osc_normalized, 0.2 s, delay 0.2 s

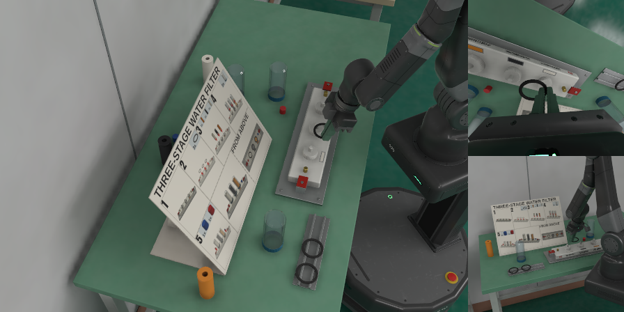R 370 -142 125, 28 -7 -96, 26 97 1, 4. Base. Camera 988 609 1248, -25 -56 -79, -91 41 -1

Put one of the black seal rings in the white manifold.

[-0.160, -0.232, -0.009, 0.001, -0.021, 0.159, 1.00, 0.000, 0.000, 0.000]
